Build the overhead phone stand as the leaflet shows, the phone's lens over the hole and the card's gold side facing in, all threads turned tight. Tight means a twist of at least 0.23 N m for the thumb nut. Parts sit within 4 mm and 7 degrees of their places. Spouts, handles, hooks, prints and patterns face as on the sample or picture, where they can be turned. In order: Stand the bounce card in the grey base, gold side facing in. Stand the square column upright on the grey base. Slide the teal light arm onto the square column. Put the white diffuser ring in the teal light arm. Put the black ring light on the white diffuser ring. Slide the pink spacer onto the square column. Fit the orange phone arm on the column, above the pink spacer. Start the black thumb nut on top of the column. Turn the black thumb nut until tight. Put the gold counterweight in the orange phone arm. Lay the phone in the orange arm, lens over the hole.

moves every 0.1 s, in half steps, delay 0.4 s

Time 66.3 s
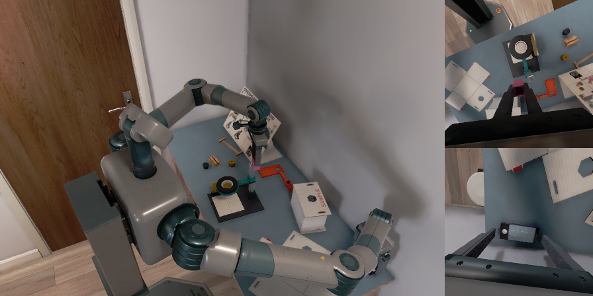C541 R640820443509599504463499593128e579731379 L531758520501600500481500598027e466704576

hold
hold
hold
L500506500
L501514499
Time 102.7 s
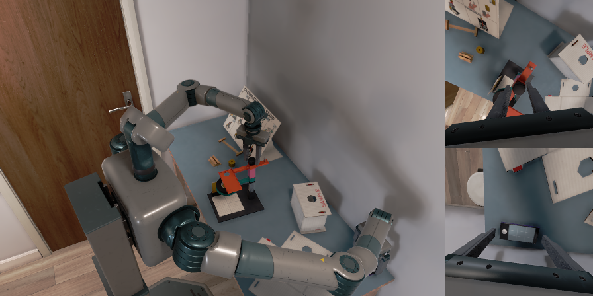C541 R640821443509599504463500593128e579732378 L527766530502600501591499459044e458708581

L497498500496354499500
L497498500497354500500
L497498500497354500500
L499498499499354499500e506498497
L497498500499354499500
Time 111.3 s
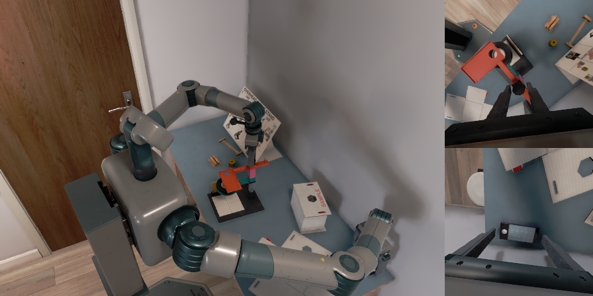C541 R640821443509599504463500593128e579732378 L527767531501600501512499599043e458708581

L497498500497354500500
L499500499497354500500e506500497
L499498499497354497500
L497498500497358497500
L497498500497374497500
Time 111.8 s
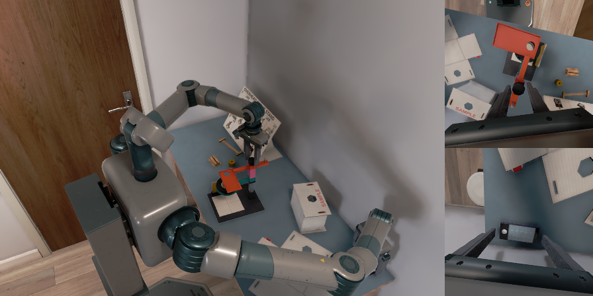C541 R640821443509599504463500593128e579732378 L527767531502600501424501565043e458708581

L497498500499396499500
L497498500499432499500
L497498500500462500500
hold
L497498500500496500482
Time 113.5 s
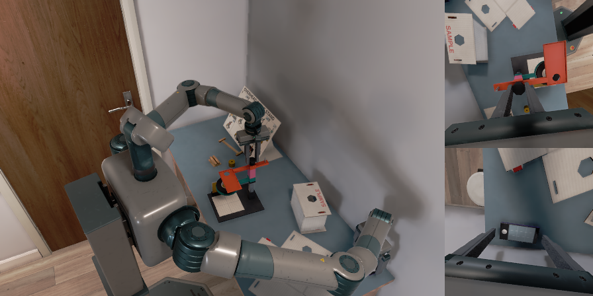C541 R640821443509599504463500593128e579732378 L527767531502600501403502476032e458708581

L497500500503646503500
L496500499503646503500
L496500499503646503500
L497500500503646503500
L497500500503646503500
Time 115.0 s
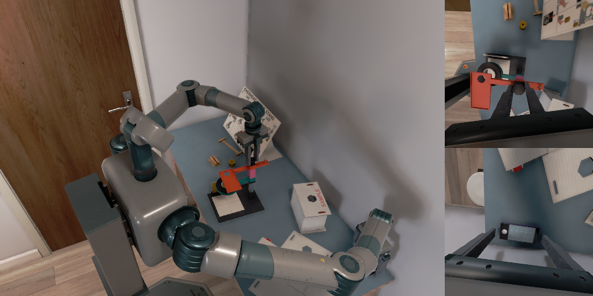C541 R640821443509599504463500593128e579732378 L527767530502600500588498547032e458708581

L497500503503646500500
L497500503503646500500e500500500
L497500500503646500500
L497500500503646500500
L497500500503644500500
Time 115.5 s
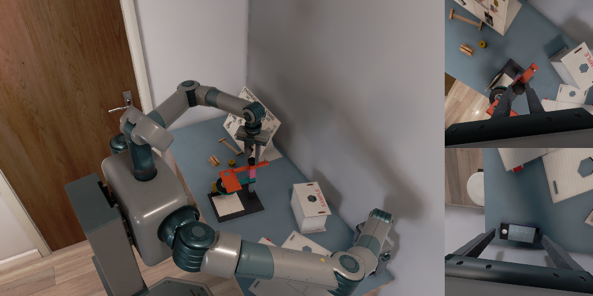C541 R640820443509599504463500593128e579732378 L527767530501600500588499453032e458709581

L497500500503628500500
L497500500503604500500
L497500500503568500500
hold
L497500500500516500500
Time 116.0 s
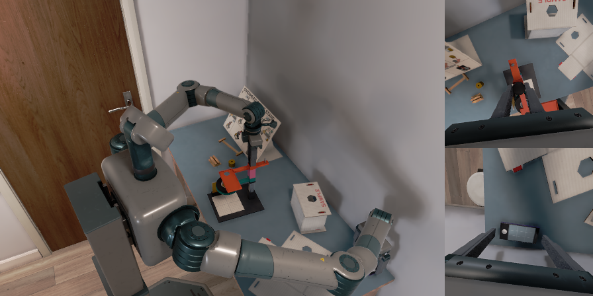C541 R640821443509599504463500593128e579732378 L527767530502600500510500400032e458709581

hold
hold
hold
L497500500500500500511
L497498500
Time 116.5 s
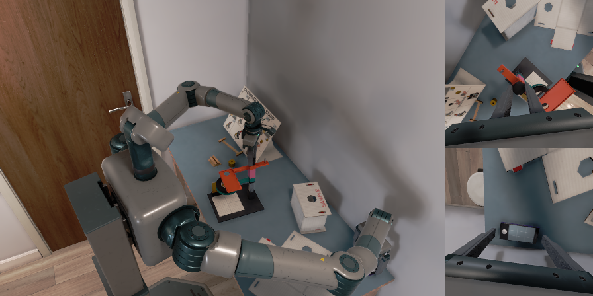C541 R640821443509599504463500593128e579732378 L527767530502600501464501407032e458709581

hold
hold
L499496499501496499500
L499496499500476500500e504492499
L499498499499448499500
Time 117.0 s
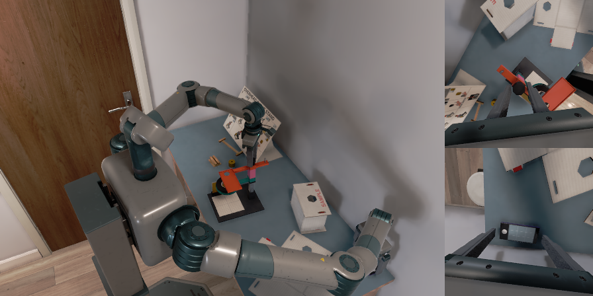C541 R640821443509599504463500593128e579732378 L527767531501600500462501407043e458709581

L497498500499414499500
L497500500499386499500
L497498500499368499500
L497498500499360499500
L497498500497358497500e500502500
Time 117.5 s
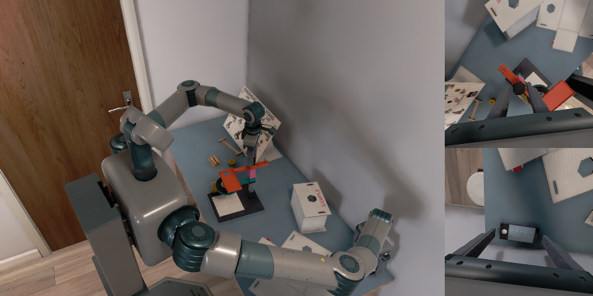C541 R640821443509599504463500593128e579732378 L527767530502600501472501404043e458708581

L497498500497356497500
L497498500497356497500
L497500500497356500500
L497500500497356500500e506498497
L497500500497356500500
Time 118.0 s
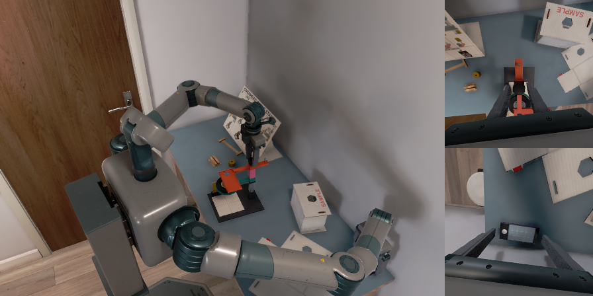C541 R640821443509599504463500593128e579732378 L527767530502600501552500415043e458708581

L497498500499356499500
L497498500497356497500
L497498500497356497500
L497498500497356497500e500502500
L497498500499356499500
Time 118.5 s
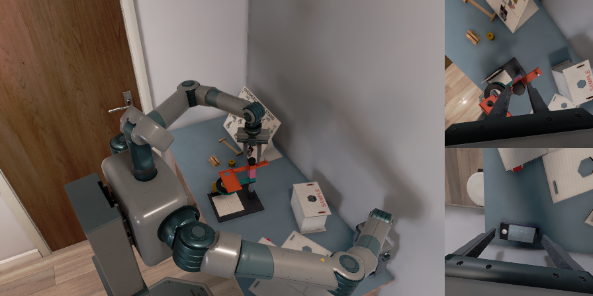C541 R640821443509599504463500593128e579732378 L527767531501600501600499495043e458708581

L497498500497356500500
L499498499497356500500
L497498500496360499500e503498500
L497498500499374499500
L497498500499398499500
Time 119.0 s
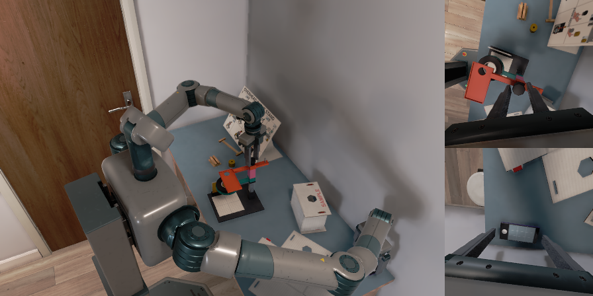C541 R640820443509599504463500593128e579732378 L527767531502600501560498580043e458708581

L497498500499432499500
hold
L497498500
L497498500500496500482
hold
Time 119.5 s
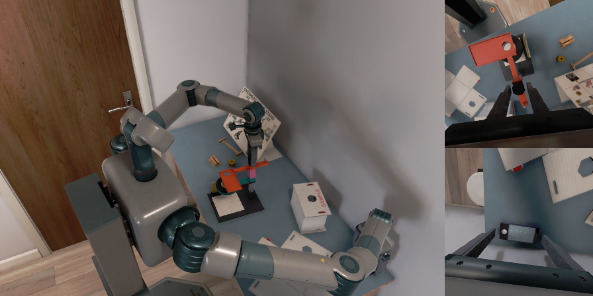C541 R640821443509599504463500593128e579733378 L527767531502600501482499598043e458708581

hold
hold
L497498500500504500500
L497498500500524500490
L497498500501550501500
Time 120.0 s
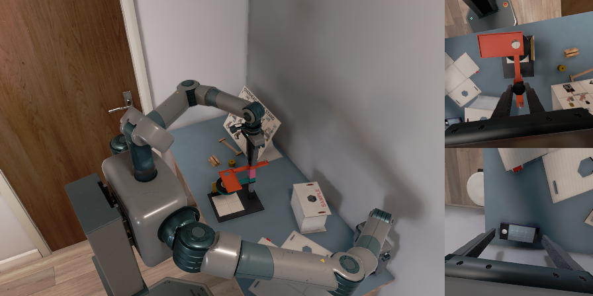C541 R640821443509599504463500593128e579732378 L527767531502600501461500592033e458708581

L497498500501584501500
L497498500503612500500
L497498500503630500500e500502500
L497498500503638500500
L497498500504640501500
L497498500504638501500
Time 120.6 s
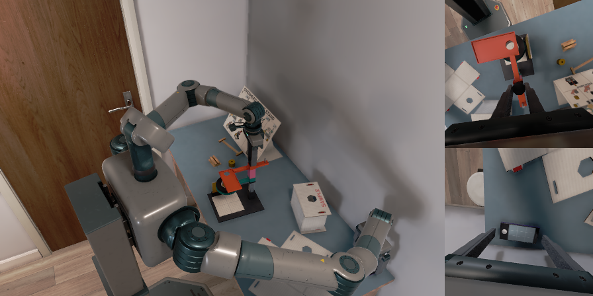C541 R640821443509599504463500593128e579732378 L527767531502600501481500598032e458708581

L497498500504624501500
L497498500503602500500e506496497
L494498500503568500500
L494498500503540500500
hold
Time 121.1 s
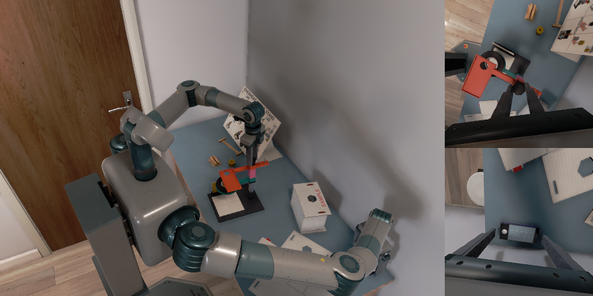C541 R640821443509599504463500593128e579732378 L527767530502600500564498577032e458709581

hold
hold
hold
L497498503503506497520
hold
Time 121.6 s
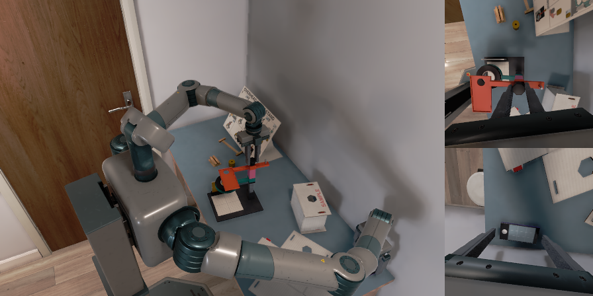C541 R640821443509599504463499593128e579732378 L527767530501600500591499542032e458708581

hold
hold
L497496500500500500500
L497484500
L497468500
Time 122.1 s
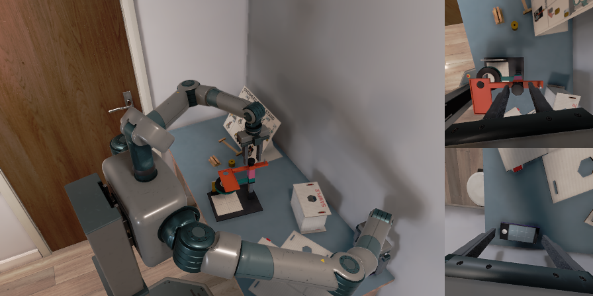C541 R640821443509599504463500593128e579732378 L527767530501600501592499540052e458708581

L496442501500504500500
L494428509500510500500
L487448524500524500500
L481484545500536500500
L474522561500546500500
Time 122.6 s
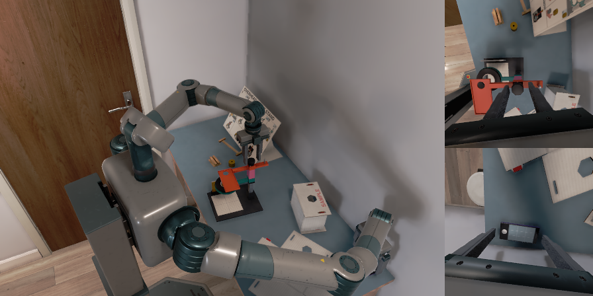C541 R640821443509599504463500593128e579732378 L527765531502600501592498539052e458707581

L472542568500550500503
L472552571500554500500
L471556570501554501500
L471560570501554501500
L471560570501554501500e449528517
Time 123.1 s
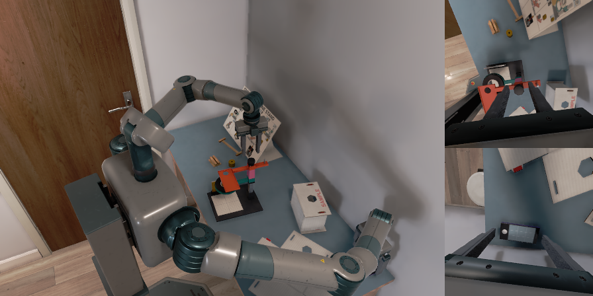C541 R640821443509599504463499593128e579732378 L525758536502600501597498524052e454704583

L471560570500554500500
L472560571500554500503
L472560571500554500500
L472560571503554500500
L474560569503554500500
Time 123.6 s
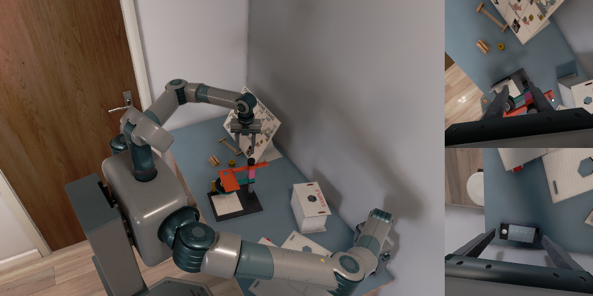C541 R640821443509599504463500593128e579732378 L521768548501600500600499492055e443711587

L471560570503554500500
L472560568500554500500
L471562570500554500500
L474564569500554500500
L472568568501554501500
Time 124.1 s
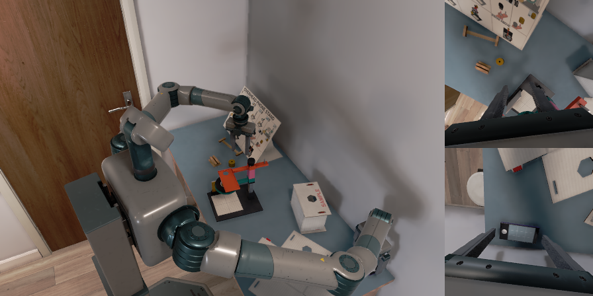C541 R640821443509599504463500593128e579732378 L515781564501600500588499453058e433716590

L474572567501554499500
L475580562501552499500e480522500
L478588557501550499500e489530497
L481594548501546501500e497534494
L486584534501536501500e504536493
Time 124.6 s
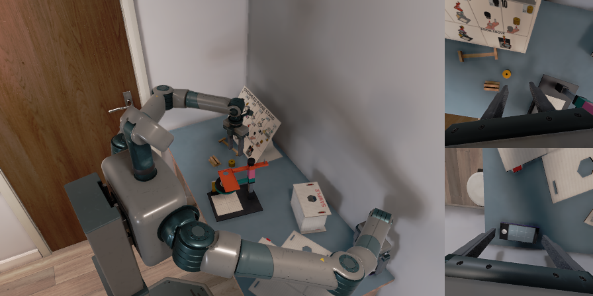C541 R640820443509599504463500593128e579732378 L510794577500600500566500425058e425721591

L492566520501524499500e506528494
L494540509501514499500
hold
hold
hold
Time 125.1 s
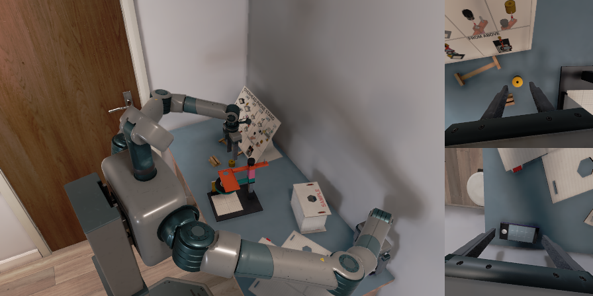C541 R640820443509599504463500593128e579732378 L506811588500600500538500408058e422726590

hold
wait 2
L500496497
hold
hold
L501506496
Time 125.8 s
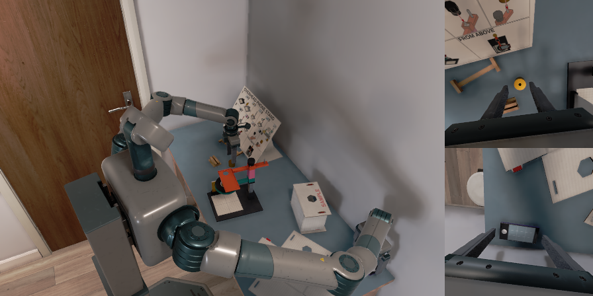C541 R640820443509599504463500593128e579732378 L506816589500600500532500405058e422728590

L503518494
L503536494
L501546496
L499546496
L499540496
L499524499
hold
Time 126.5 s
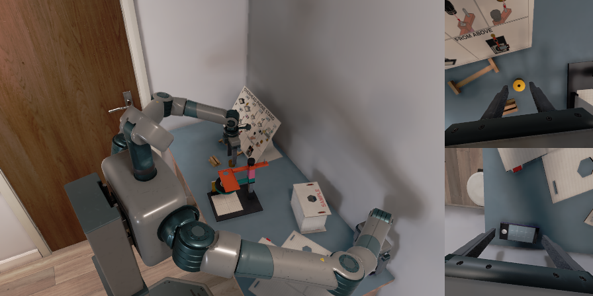C541 R640820443509599504463500593128e579732378 L506818589500600500532500405058e423729590

hold
L499500499500500500471
hold
hold
hold
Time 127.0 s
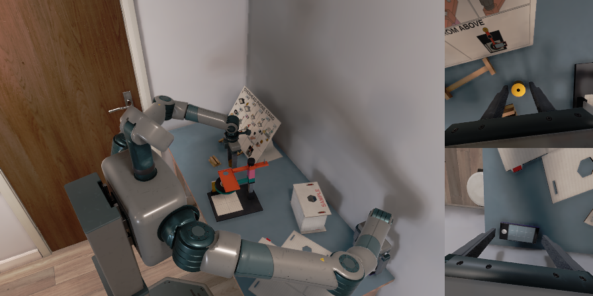C541 R640820444509599504463500593128e579732378 L506826588500600500532500405058e424733589

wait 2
L499484499500498500490
L499464499
L500428497
L503394494500500500500
L508368483e503442511
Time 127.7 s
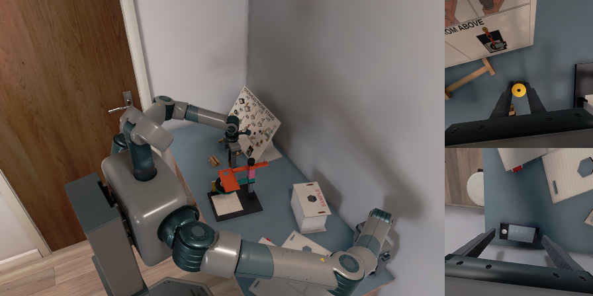C541 R640820443509599504463500593128e579732378 L506826588500600500532500405036e424733589

L518354470e514440508
L529358450e533440504
L541366433500500500500e545446500
L553378415
L562390403
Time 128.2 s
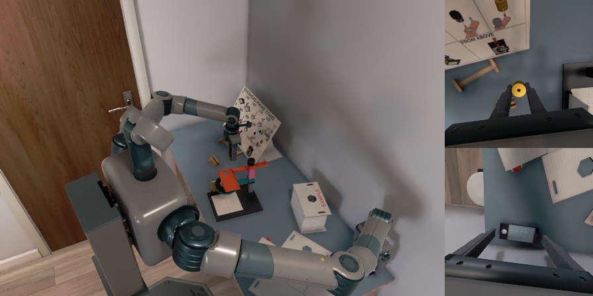C541 R640820444509599504463500593128e579732378 L507810587500600500533500406036e423727590

L567398395
L570404392
L570408389
Re499502507 L570410389500500497500e602458465
L571410388e606456458
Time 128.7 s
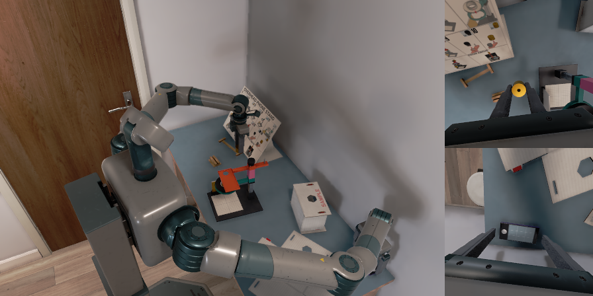C541 R640821444509599504463500593128e579732378 L516786573500600500533500406036e431717590

L571414388e606452453
L570424389
L567440395
L550470418
L532496445
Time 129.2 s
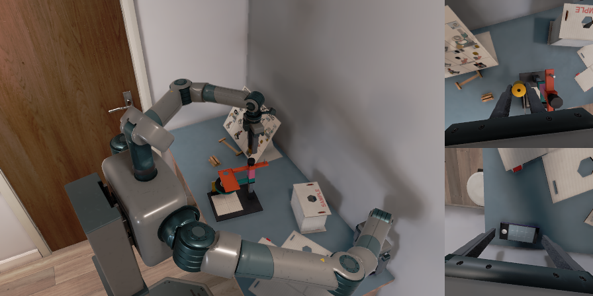C541 R640820443509599504463500593128e579732378 L531768552501600501533500406036e449709585

L514510472
hold
hold
hold
hold
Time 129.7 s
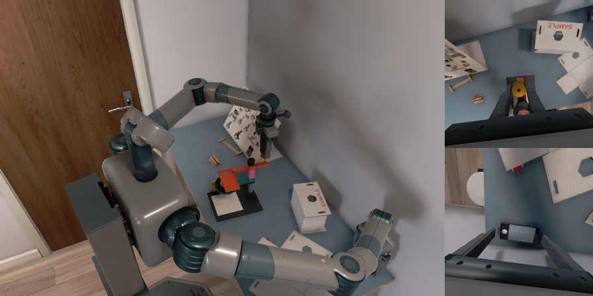C541 R640821443509599504463499593128e579732378 L542761535501600501533500406036e466703576

L496504499501500499500
L494512500
L493522501
L496526501
L496528501
L497528500
